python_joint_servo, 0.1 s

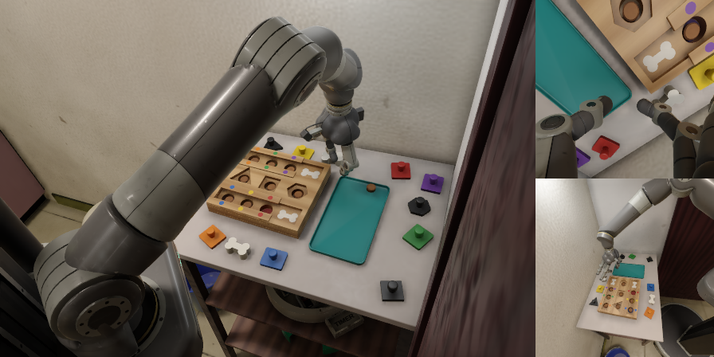R joints -12 59 31 79 -50 60 -55, 611 340 89, 0 0 -100, -2 100 0, 33, tips 0 -29 176, 30 119 162, 0 27 177, -30 116 164. Torso joints 883. Base. Camera 234 -392 914, 16 67 -72, 93 -36 -12
arm.servo_j([-0.217, 1.032, 0.533, 1.386, -0.873, 1.040, -0.955])
arm.gripper.move(0.033)
arm.move_thumb(0.000, -0.029, 0.176)
arm.move_index(0.030, 0.119, 0.162)
arm.move_middle(0.000, 0.027, 0.177)
arm.move_ring(-0.030, 0.116, 0.164)
torso.move(0.883)
base.move(0.000, 0.000, 0.000)

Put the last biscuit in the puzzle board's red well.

arm.servo_j([-0.183, 1.058, 0.502, 1.324, -0.844, 1.057, -0.910])
arm.move_index(0.030, 0.124, 0.158)
arm.move_ring(-0.030, 0.121, 0.160)
